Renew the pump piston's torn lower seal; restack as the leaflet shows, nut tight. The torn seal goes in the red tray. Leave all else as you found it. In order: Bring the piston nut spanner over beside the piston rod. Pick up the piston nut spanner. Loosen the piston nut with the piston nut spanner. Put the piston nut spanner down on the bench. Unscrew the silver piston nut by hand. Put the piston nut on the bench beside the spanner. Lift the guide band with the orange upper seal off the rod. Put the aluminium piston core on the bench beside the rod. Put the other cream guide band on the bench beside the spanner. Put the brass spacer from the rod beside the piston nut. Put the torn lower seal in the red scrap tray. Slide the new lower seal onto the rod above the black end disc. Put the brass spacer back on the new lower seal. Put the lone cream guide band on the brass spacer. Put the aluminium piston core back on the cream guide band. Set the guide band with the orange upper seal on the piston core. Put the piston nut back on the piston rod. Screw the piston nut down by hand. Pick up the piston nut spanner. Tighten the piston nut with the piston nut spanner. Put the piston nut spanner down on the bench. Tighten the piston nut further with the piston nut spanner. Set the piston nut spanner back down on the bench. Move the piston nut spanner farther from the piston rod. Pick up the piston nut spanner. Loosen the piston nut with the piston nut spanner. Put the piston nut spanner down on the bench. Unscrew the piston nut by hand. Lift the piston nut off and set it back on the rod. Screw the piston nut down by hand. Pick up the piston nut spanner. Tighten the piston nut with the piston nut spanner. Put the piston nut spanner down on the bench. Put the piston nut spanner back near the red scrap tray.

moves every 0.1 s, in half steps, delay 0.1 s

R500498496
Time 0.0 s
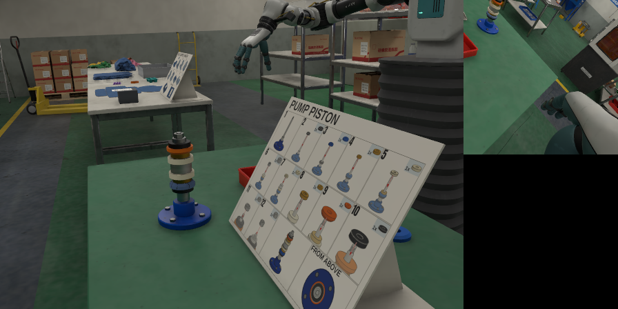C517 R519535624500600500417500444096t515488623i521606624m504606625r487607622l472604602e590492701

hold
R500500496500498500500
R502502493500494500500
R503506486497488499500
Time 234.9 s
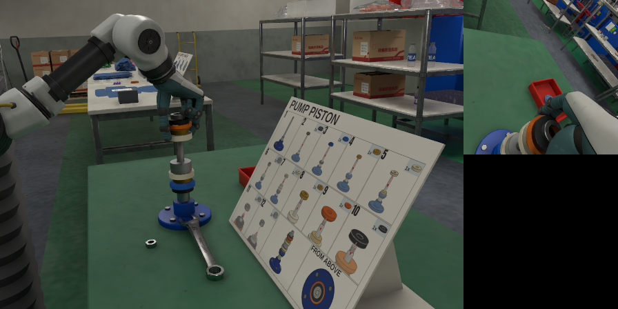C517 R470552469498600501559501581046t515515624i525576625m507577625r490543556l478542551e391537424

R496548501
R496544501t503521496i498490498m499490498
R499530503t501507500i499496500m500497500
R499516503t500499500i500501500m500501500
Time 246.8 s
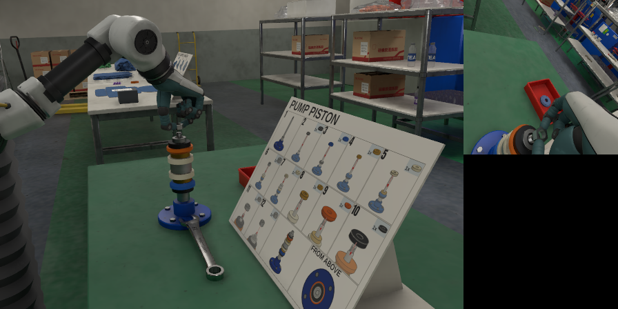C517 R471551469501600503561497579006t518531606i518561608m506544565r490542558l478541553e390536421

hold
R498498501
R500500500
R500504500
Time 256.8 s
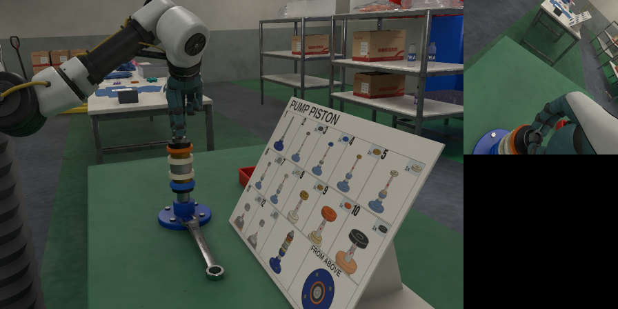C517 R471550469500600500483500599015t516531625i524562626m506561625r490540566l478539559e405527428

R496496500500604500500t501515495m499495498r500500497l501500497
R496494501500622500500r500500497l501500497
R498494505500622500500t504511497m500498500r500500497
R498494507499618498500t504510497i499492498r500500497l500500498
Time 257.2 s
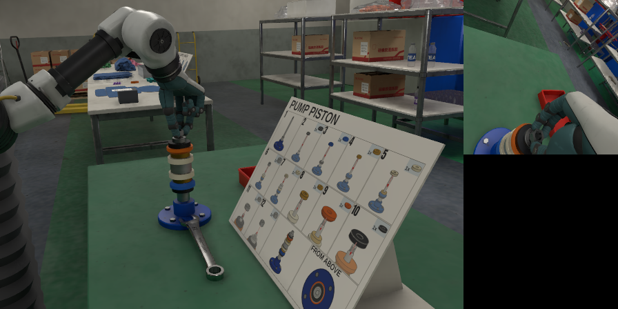C517 R470550469499600500548501588011t513534624i523562625m505559624r491540562l479539555e395533422

R500494504499612498500t504510497i499493498r499500497l500500498
R500494504499612498500t504509498i500495499m500499500l500500498
R500494504499612498500t504507498i500496499m501500500r500501498l500501498
R500494504497612499500t504506498i500497499m501501500
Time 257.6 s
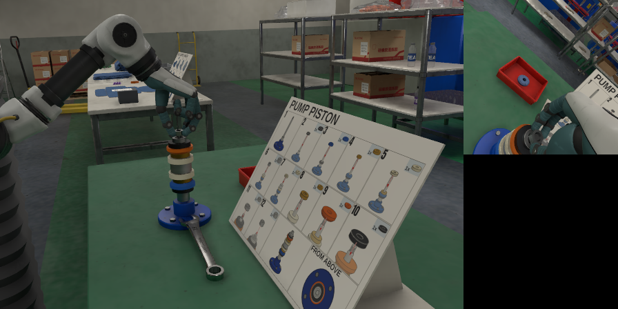C517 R470550469500600501595500531012t513533624i524561625m506559624r490540559l479539553e384543437

R500496504497616499500t504505499i499498499m500502500r500502500l500501500
R500494504497596499500t504503500i499499500l500501501
R500494504497552499500t504505499r499501502l500500502
Rt504508498i500497499m500498499r500500501
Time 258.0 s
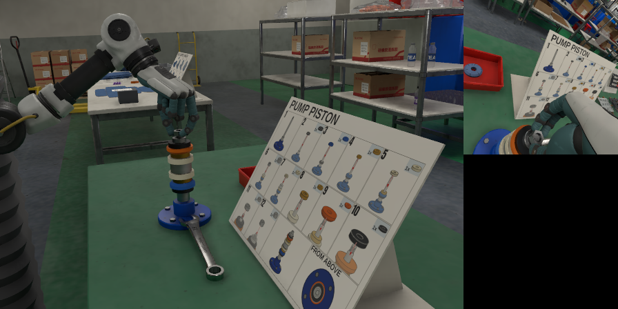C517 R470550469500600500594500465014t514531625i523561625m506561625r490542558l479541553e380544462

Rt504507498m500498500l501500500
Ri500498499m500499500r500500499l500500499
Rt502505499
R500496504500492500500t500502500i500499500r499500500l500500501
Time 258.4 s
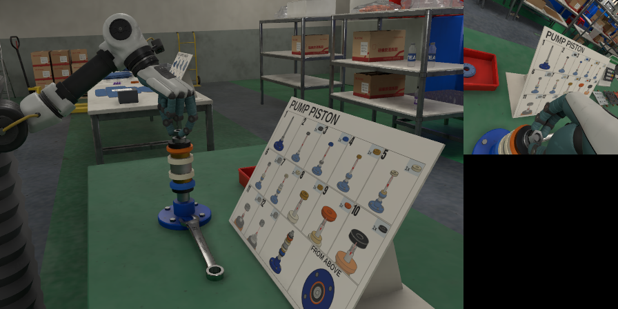C517 R470550469500600500593500463014t515532624i524561625m506560624r490542559l478540553e381543463

R501496504500476500500t499499500i500501500m500502500r500500501l500500501
R501498502500442500500t500497500i500503500m500504500
R498498501500412500500t500496500i500505500m500505500
R497498499500394500500
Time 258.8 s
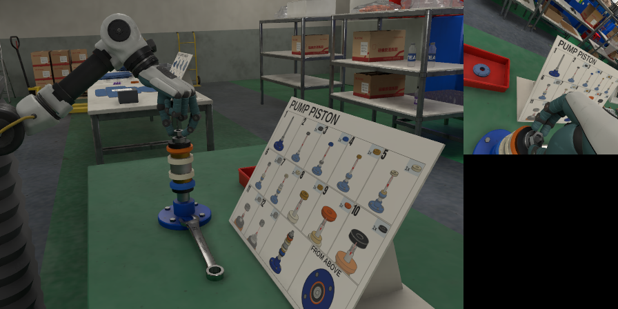C517 R471550469500600500599500487019t514529625i524563625m506563624r490542559l478540554e381544459

R498496501500390500500r500500501l501500501
R496496501500390500500r500499503l501499503
R497496503502390499500t501500499m500501500r500499505l501498503
R497496503501388502500t501500500m500501501l500499503
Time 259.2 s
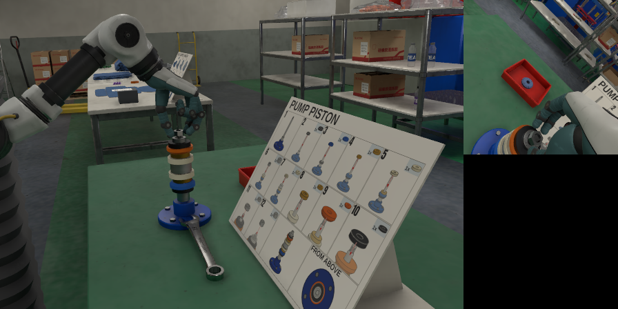C517 R471550469500600499583500556024t514527625i524566625m506566625r490541562l479540556e385542436

R497496503501382502500
R498496501503380501500t500505500i500495500m500496500r500500502l500500502
R498496501503376501500t500506500m500495500
R499496503503390501500t500503500i500498500m500498500
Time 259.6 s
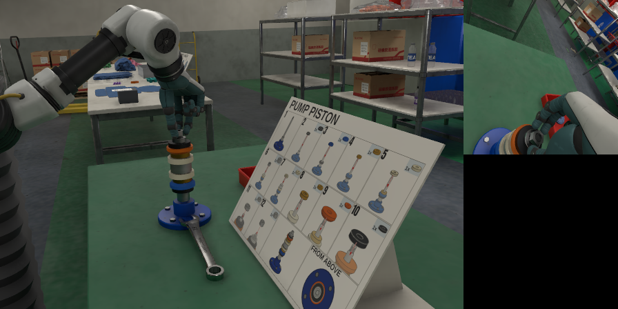C517 R470550469500600499520501598019t515529624i524564625m506564625r490540565l478539559e396533423

R500494504503440501500t501510497i499497499m500497498r500500499l500501499
R499496503500502500500t502518494i498493498m500493497r500500497l501500497
R496496500500564500500t502519493i498493497m500493497l501501497
R494496502500604500500t502519493i499491497m500494498r500500497
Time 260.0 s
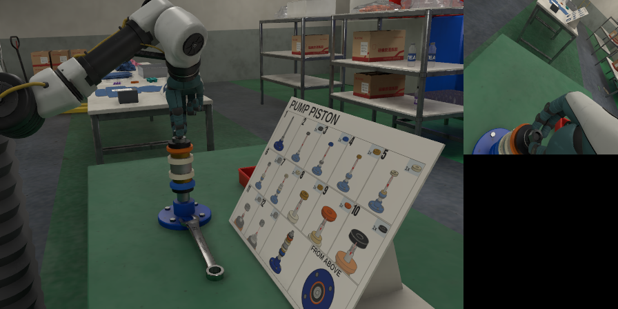C517 R471550469500600500491500600012t515533624i523561625m506559623r490541564l479539557e405528428

R495496504500622500500t502518494r500500497l501500498
R498494505499626498500t503517494r500500497l500500498
R498494505499620498500t504516495r500500497l500500498
R498494505501616497500t504514496i498493498m500496499r500500497l500500498
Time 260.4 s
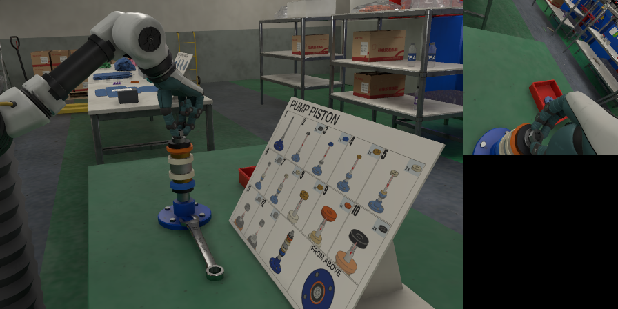C517 R470550469500600500564501577011t513534624i524561625m506559623r490540560l479540554e392536423

R500494504499612498500t505513496i498494498m500497499l500501498
R500494504499612498500t505512497i499495499r500501498l500501498
R500496504500612500500t504510497i499496499m500499499
R500496504500618500500t504509498i500497499r499501499l500501499
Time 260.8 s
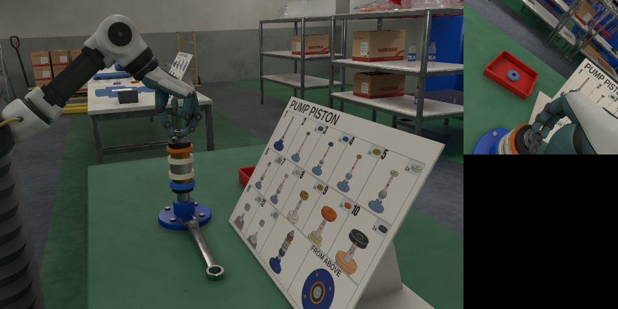C517 R470550469500600500599500514012t514533624i523561625m506558624r490541558l479541552e382544444

R500494504497590499500t502505499i500498499m500499500
R500494504497540499500t500501500i500499500m500499500r500499501l500500501
R501496504497478499500t500498500i500502500m500502500l500499501
R501496502500430500500t501496500i500504500m500504500
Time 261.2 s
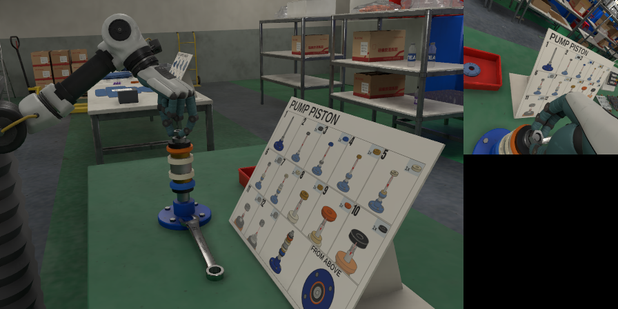C517 R470550469500600500595500469014t513531624i524561625m506559624r490541558l478541552e380543462

R498496501500402500500i500504500m500504500
R498496501500392500500t501498500
R498496501500388500500t501498500m500502500r500500502l501500502
R498496501502390499500i500501500m500502501l501499504
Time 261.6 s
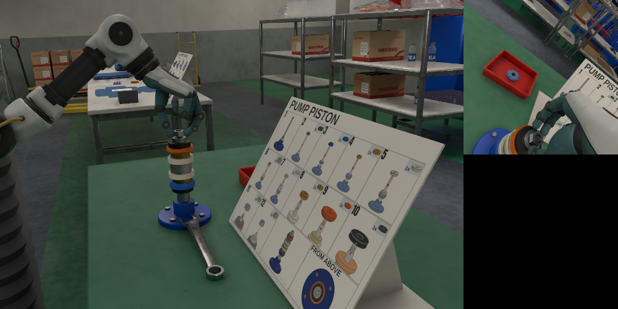C517 R470550469500600499595501532021t514528624i524565625m506564624r490540558l478540552e383544445

R496496501502392499500m500502501
R496498501503388501500r500500502l500499504
R499496503501382502500t501503500i500499500m500499500r500500506l500500504
R501496502501376502500t501506500i500496500m500496500
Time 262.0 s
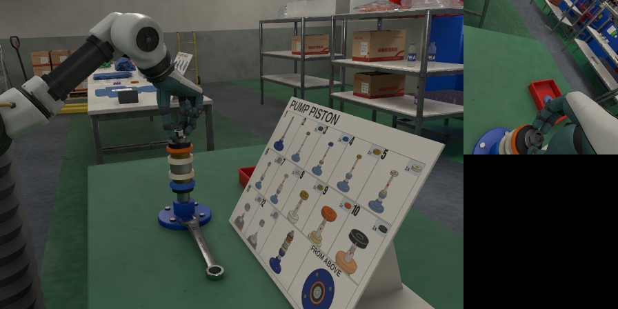C517 R470551469500600499548501588024t514527624i524566625m506566625r490540561l479539557e391537424

R499496503503376501500
R499496503503414501500t500502500i500498500m500499500
R497494503503472501500t500509497i499498499m500498499r500500499l500500499
R496496501500538500500t501517494i499494498m500494497r500500497l500500497
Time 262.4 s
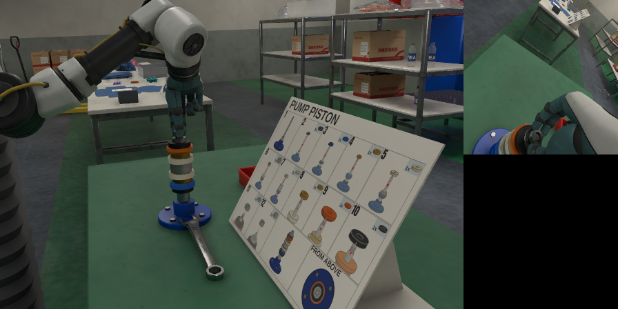C517 R471551469500600500482500598017t515530625i524562625m506562625r490540566l479539560e405528428

R496496500500588500500t501516495i499495498m500495498l501500497
R494496502499616498500t503517494i499493498m500495498r500500497
R495494504499624498500t504519493i499492497m499495498r500500497l501501498
R498494505499624498500t504519493i499491497m499494497l500500498
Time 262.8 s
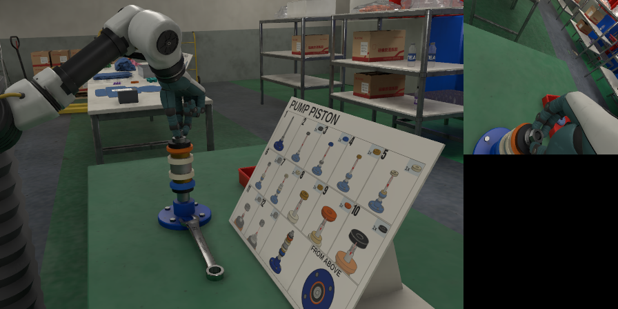C517 R470551469500600499537501593012t514534623i523562625m506560624r490540562l479540556e397532422

R498494507502618499500r500500497l500500498
R498494507501612497500t504520493i498490497m500493498l500500498
R500494506499610498500t504519493i498491497m500494498r500501497l500501498
R500494504499612498500
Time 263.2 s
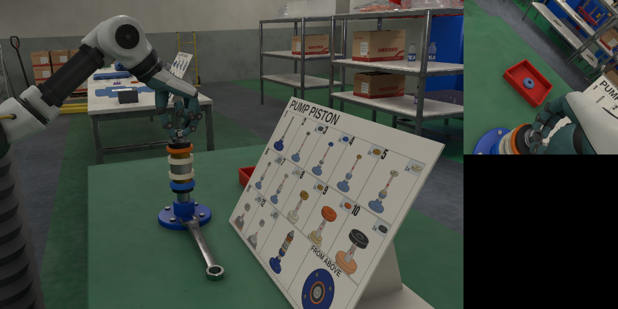C517 R470551469500600500591500541011t514533624i523561624m506558623r491540559l479540554e385542434

R500494504500616500500t505517494i499493498m500496498l500501498
R500494504497614499500t504515495i499494498m500497499r499501498
R502494506497578499500t504514496m500498499
Rt504513496i499494498r499501499l500501499
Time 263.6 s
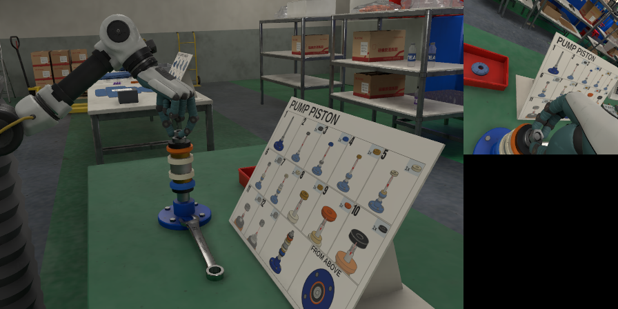C517 R470551469499600500594501465012t514533624i523561625m506559624r490542556l478541551e380543463

Rr500502499
Rt505513496i500495499
R501494504
R501494504499496498500t502506498i499497499m500499499
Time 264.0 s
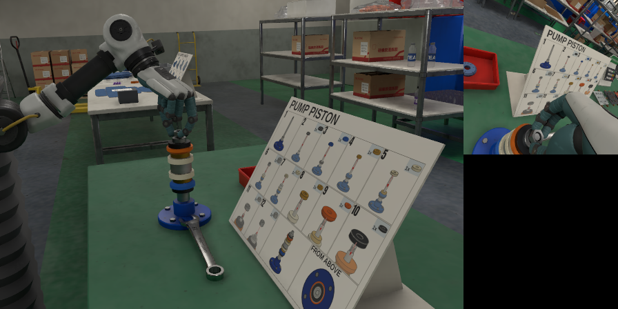C517 R470551469499600500593500463012t514533624i524561625m506559624r490543556l478542551e381543464

R501494504499488498500t499500500i499500500m500499500r500499500
R501496504502462499500t500498500i500502500m500502500
R501496502502426499500t500497500i500504500m500504500
R500496500500400500500i500503500
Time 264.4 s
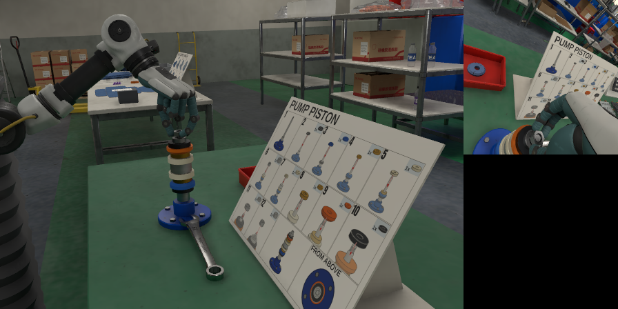C517 R470551469500600500598500479016t513530624i523562625m505561624r490542556l478542551e380544461

R497496499500392500500i500501500
R498496501500392500500i500499500
R496496501502392499500
R497496503502390499500
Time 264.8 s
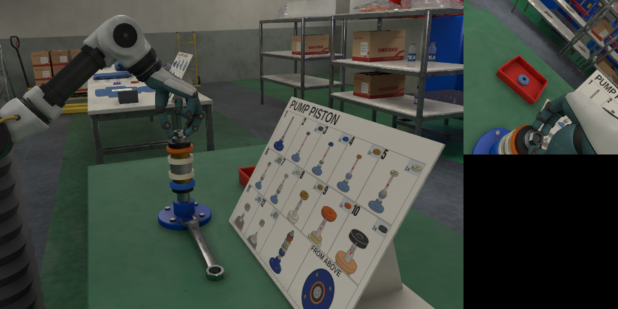C517 R471551469500600499588501548020t514528624i523564625m506563624r490542556l478542551e384543439

R498496501503386501500
R498496501503382501500t501502501i501500501m501501502r500498506l501497506
R500496500501380502500t501505501i501497501m501498502r500498510l501497509
R499496503501378502500t501504500r500499509
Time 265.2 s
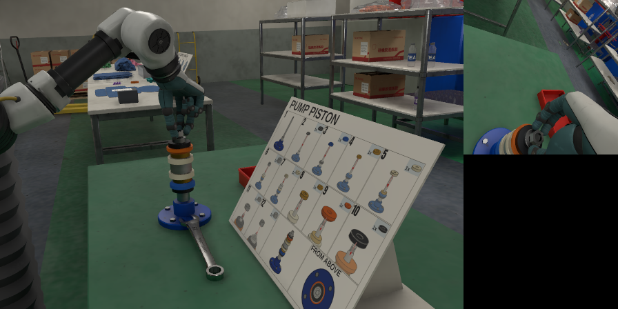C517 R470551469500600499529501596019t514529625i524564625m506564625r490541559l479540554e395534422

R500494504503416501500t501507498i499496499m500497499r500500504l500500503
R499494503503470501500t501511497i499495498m500496498r500501498l500501498
R496498501500536500500t501510498i499497499m500498499r500500497l501500497
R496496500499588498500t501508498r500500497l501500497
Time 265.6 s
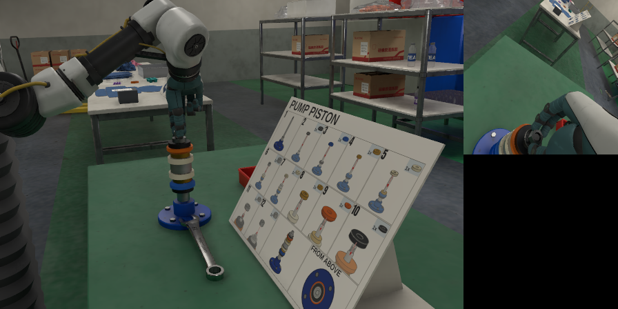C517 R471551469500600500486500599014t515532625i524561625m506560624r490541564l479540558e405528428

R496496501499616498500t501506498r500500497l500500498
R497496503500624500500t501505498i500498499m500501500r500500497l500500498
R498496505500622500500t501503499i500498499r500501498l500501498
R500496504499616498500l500501499
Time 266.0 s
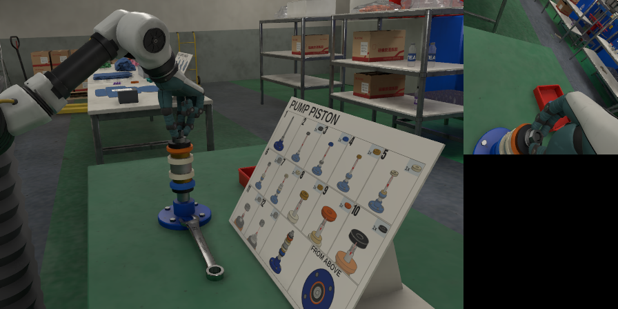C517 R470551469499600500556501583015t514532624i524561625m506561625r490540560l479540555e393535422

R500496504499612498500t503509498i499496499m500497499
R500496504499612498500t503513497i499495499m500496499r499501498l500501499
R499496503499612498500l500501498
R499496503498614501500r500501498
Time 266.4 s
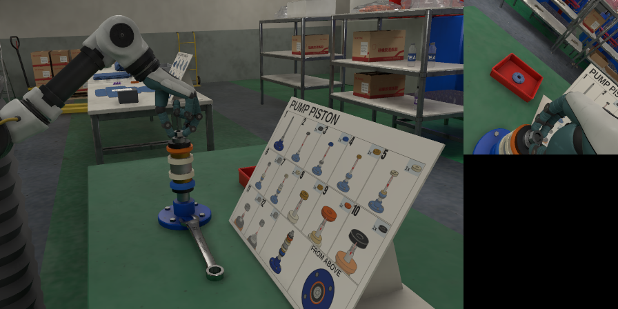C517 R470551469500600500597500523014t513531625i524560625m507560624r490542559l478541553e383544441

R500496504498610501500t503508498i500497499m500499499
Rt501502500i500499500m500499500r500500501
R501496504497512499500t500499500i500501500m500501500l500500501
R500498500497450499500t500497500i500503500m500503500
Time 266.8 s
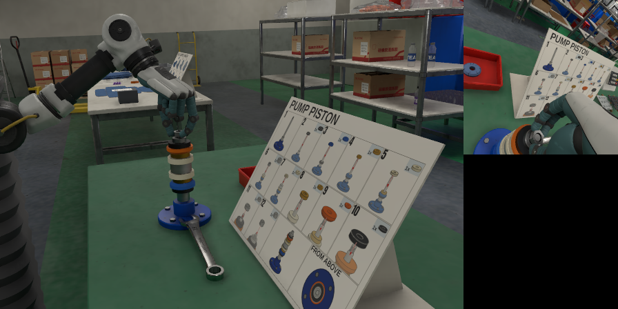C517 R470551469500600500594500467015t513530625i524560625m507561625r490542558l478542552e380544462

R500498500500412500500t501496500i500506500m500505500
R497498499500394500500
R498496501500390500500r500499501l500499501
R496496501500390500500r500500502l501498503
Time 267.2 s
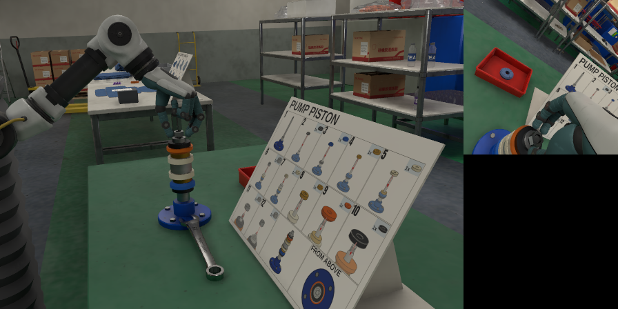C517 R471551469500600499597500522024t514526625i524566625m507565625r490542559l478541553e382545448

R497496503502390499500t501500499m500501500r500501504l500500503
R497496503503390501500r500500504l500500503
R496496501501382502500r500500502
R498496501501378502500t501505500i500495500m500496500r500498503l501498503
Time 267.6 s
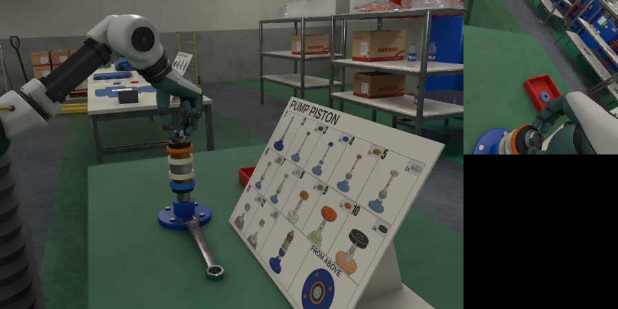C517 R470551469500600499557500582025t514526624i524566625m507566625r490542563l478540557e390538425

R500496500503374501500t501504500
R499496503503390501500t500504500i500495500m500496500r500499502
R499494503502442499500t501500500i500499500m499500500
R497496503500504500500t501509497i499495498m499496498r500500499l500501499
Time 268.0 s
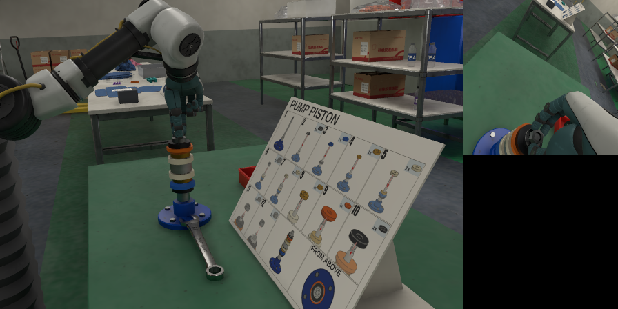C517 R470551469500600500484500599017t515530624i524562626m507562625r490540566l479539559e404528427

R497496499500566500500t502521493i498490496m499492496r500500497l501500497
R496496500500604500500t501518494i498492497m500493497l501500497
R496496501499622498500t502518494i498491497m500494498r500500497l501501497
R497496503499624498500t502518494i498489497m500493498r500500497l501501497
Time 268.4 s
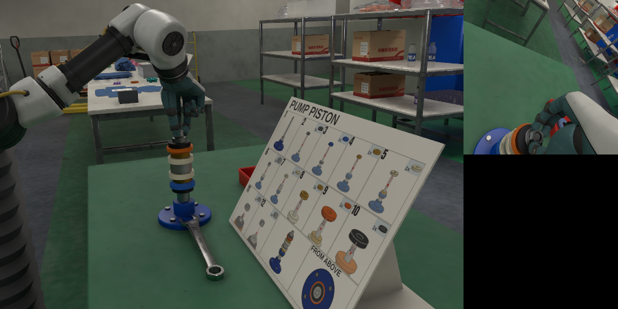C517 R470551469500600500528500596013t515533623i524561625m506560624r490540563l479539557e398531423

R500496504499618498500t503521493i498488496m500491497r500500497
R500496504500614500500t503522492m500491496r500500497l500500498
R499496503500610500500t503519493i498490496m500493496r500501497l500500498
R499496503500610500500t503516495i499493498m500495498l500500498
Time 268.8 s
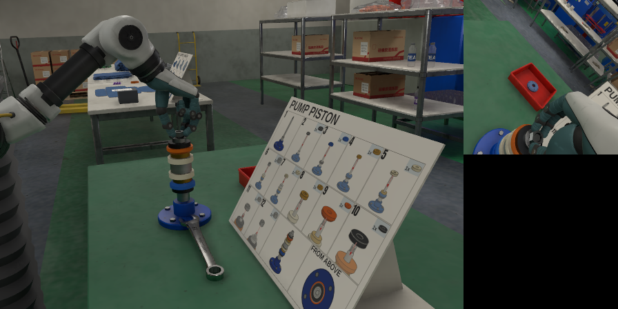C517 R470551469500600500588500548012t514532624i523559625m506560624r490540559l479540554e386541432

R499496503497612499500t503514496i499494498r500501498l500501498
R499496503496616501500t503513496m500496498
R500494504496594501500t503511497i499495498m500497499r499501499l500501499
R500494504498552501500t503510497l500501499
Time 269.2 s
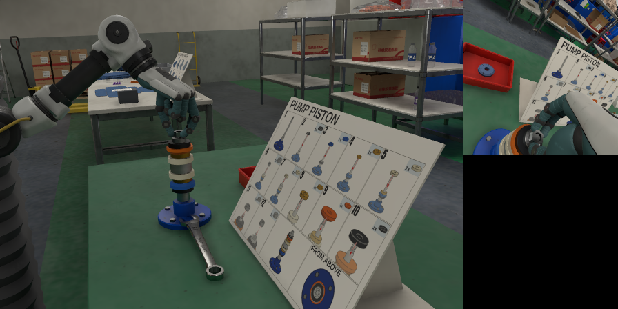C517 R470551469500600501597500475013t515532624i524560625m506560624r490541557l479541551e380545457

Ri499496498r500501499
Rt503512497i499495499m499494498r500502499
R499496503498500501500t503514496
Rt502515495i499493498m500493497
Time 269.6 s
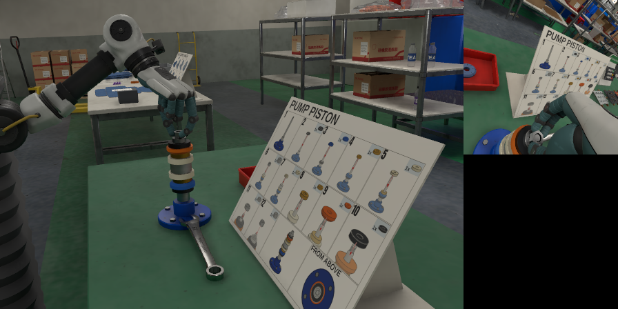C517 R470551469500600500593500462013t516532624i524559625m506560624r490543556l478542550e380543464

Rt502514496i499494498m500494498
R499496503500498500500t501509498i499496499m500496499
R499496503500490500500t500503500i500499500m500499500
R498498501500476500500t500499500i500501500m500501500
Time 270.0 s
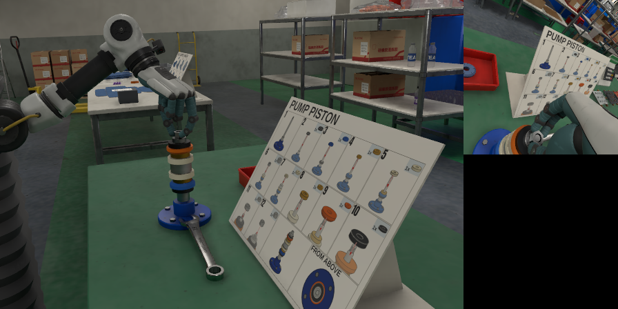C517 R470551469500600500593500463013t516531624i524559625m506560625r490543556l478542550e381543464

R498498501500442500500t500497500i500504500m500503500
R498498501500412500500t500497500i500505500m500504500
R497498499500394500500
R497498499500388500500t500499499
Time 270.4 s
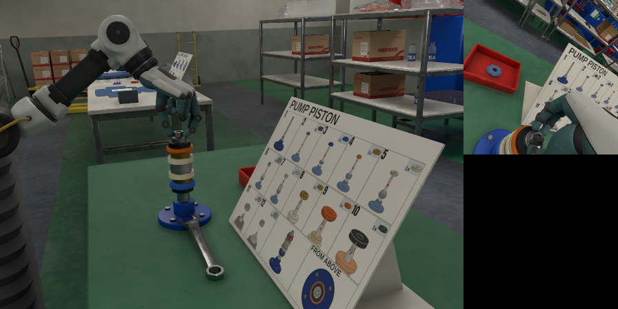C517 R470551469500600500600500504021t516528625i524563625m506564625r490543556l478542550e381545455

R498498501500388500500i500502500
R497496503501390502500i500502500m500502500r500499502l500499501
R497496503503390501500r500498506l500498505
R497496503503384501500t499500501r500498504l500499504
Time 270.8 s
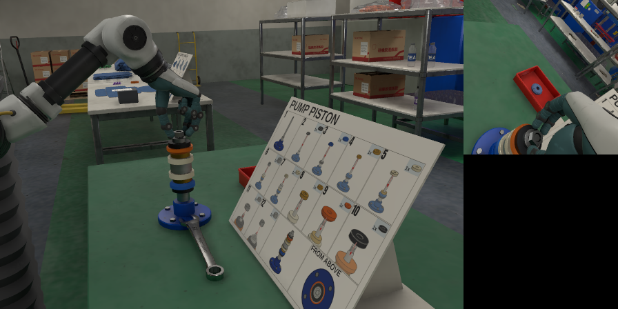C517 R470551469500600499571501570023t516527624i524566625m506565625r490543557l478541551e387540430

R498496501503380501500t499503501i500495500m500496500r500498508l501499507
R498496501503376501500
R499496503503390501500t500505500m500496500
R497496503503440501500t501506498i499497499m500499499r500500501
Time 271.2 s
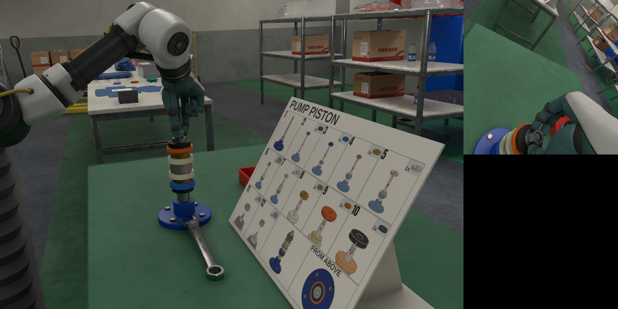C517 R470551469500600500491500600017t515530625i524562626m506562625r490540566l479539559e404529427

R496496501500502500500t501514496i499494498m500496498r500500497l500500498
R496496500500564500500t501518494i499493497m500494497l501500497
R496496501499604498500t501520493i498491497m500493497r500500497
R497496503500624500500r500500497l501501498
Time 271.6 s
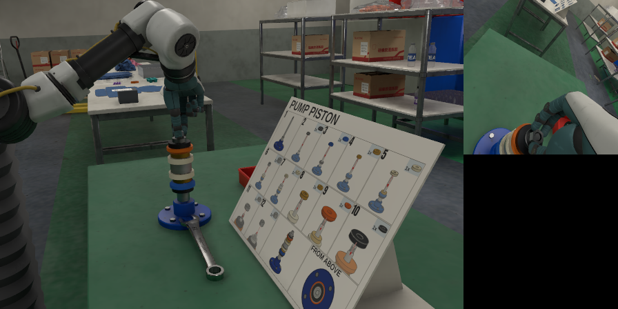C517 R470551469500600500508500600013t515533624i524561625m506561624r490540563l479539557e402529425

R499496503499624498500t503519494i498490497m499492497r500500497l500500498
R500496504500620500500t503518494r500500497l500500498
R500494504499612498500t503517494i499491497r500500497l500500498
R500494504499608498500t503515495i499493498m500494498l500501498
